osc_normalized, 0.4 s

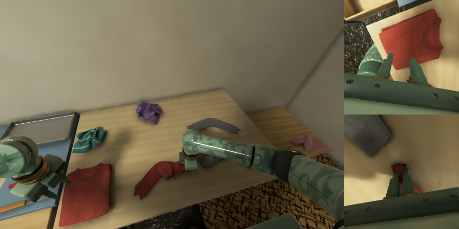R 402 -173 795, -1 1 -100, -97 24 1, 7. L 373 284 951, -1 0 -100, 86 -52 -1, 36. Base. Head -15 45. Camera 119 -21 1459, 68 -18 -71, -26 -97 0

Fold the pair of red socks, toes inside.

[0.015, 0.044, 0.103, 0.000, 0.000, 0.000, 0.87, 0.000, 0.000, 0.000, 0.000, 0.000, 0.000, 0.34, 0.000, 0.000, 0.000, 0.000, 0.000]
